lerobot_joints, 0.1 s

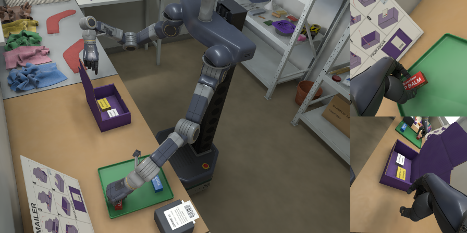R joints 41 59 -39 78 76 -105 -55, 516 -230 134, 0 0 -100, 24 97 0, 22, tips 15 21 125, 15 72 125, 6 43 74, -10 40 66, -21 39 59. L joints 37 61 -9 38 35 -74 -49, 639 473 28, 0 0 -100, -96 26 0, 14, tips 15 -26 124, 15 -66 125, 7 -44 68, -10 -40 60, -21 -40 55. Torso joints 532. Base. Camera 771 1018 1087, -37 -59 -72, -89 45 10
{"right_j1.pos": 41.3, "right_j2.pos": 59.2, "right_j3.pos": -39.3, "right_j4.pos": 78.2, "right_j5.pos": 76.2, "right_j6.pos": -104.9, "right_j7.pos": -54.6, "right_grip.pos": 22, "right_thumb_x.pos": 15.5, "right_thumb_y.pos": 21.2, "right_thumb_z.pos": 124.7, "right_index_x.pos": 15.4, "right_index_y.pos": 72.3, "right_index_z.pos": 125.1, "right_middle_x.pos": 5.8, "right_middle_y.pos": 43.1, "right_middle_z.pos": 74.4, "right_ring_x.pos": -9.8, "right_ring_y.pos": 40.4, "right_ring_z.pos": 66.2, "right_little_x.pos": -21.2, "right_little_y.pos": 39.4, "right_little_z.pos": 59.3, "left_j1.pos": 37.2, "left_j2.pos": 61.3, "left_j3.pos": -9.0, "left_j4.pos": 38.0, "left_j5.pos": 35.2, "left_j6.pos": -73.6, "left_j7.pos": -48.8, "left_grip.pos": 14, "left_thumb_x.pos": 15.3, "left_thumb_y.pos": -26.0, "left_thumb_z.pos": 124.2, "left_index_x.pos": 15.4, "left_index_y.pos": -65.9, "left_index_z.pos": 125.4, "left_middle_x.pos": 6.5, "left_middle_y.pos": -43.8, "left_middle_z.pos": 68.0, "left_ring_x.pos": -9.7, "left_ring_y.pos": -40.0, "left_ring_z.pos": 60.4, "left_little_x.pos": -21.2, "left_little_y.pos": -39.7, "left_little_z.pos": 54.7, "t1.pos": 532.1, "forward.pos": 0.0, "left.pos": 0.0, "turn_left.pos": 0.0}

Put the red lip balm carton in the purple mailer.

{"right_j1.pos": 41.3, "right_j2.pos": 59.2, "right_j3.pos": -39.3, "right_j4.pos": 78.2, "right_j5.pos": 76.2, "right_j6.pos": -104.9, "right_j7.pos": -54.6, "right_grip.pos": 22, "right_thumb_x.pos": 15.5, "right_thumb_y.pos": 21.3, "right_thumb_z.pos": 124.7, "right_index_x.pos": 15.0, "right_index_y.pos": 71.8, "right_index_z.pos": 125.0, "right_middle_x.pos": 6.1, "right_middle_y.pos": 43.6, "right_middle_z.pos": 74.7, "right_ring_x.pos": -9.9, "right_ring_y.pos": 40.2, "right_ring_z.pos": 65.6, "right_little_x.pos": -20.9, "right_little_y.pos": 39.5, "right_little_z.pos": 59.3, "left_j1.pos": 37.2, "left_j2.pos": 61.4, "left_j3.pos": -9.0, "left_j4.pos": 38.1, "left_j5.pos": 35.2, "left_j6.pos": -73.7, "left_j7.pos": -48.8, "left_grip.pos": 1, "left_thumb_x.pos": 16.3, "left_thumb_y.pos": -36.2, "left_thumb_z.pos": 121.5, "left_index_x.pos": 16.6, "left_index_y.pos": -55.6, "left_index_z.pos": 122.9, "left_middle_x.pos": 6.5, "left_middle_y.pos": -43.8, "left_middle_z.pos": 65.4, "left_ring_x.pos": -9.7, "left_ring_y.pos": -41.0, "left_ring_z.pos": 57.8, "left_little_x.pos": -21.1, "left_little_y.pos": -40.7, "left_little_z.pos": 53.0, "t1.pos": 532.1, "forward.pos": -0.1, "left.pos": 0.0, "turn_left.pos": 0.0}
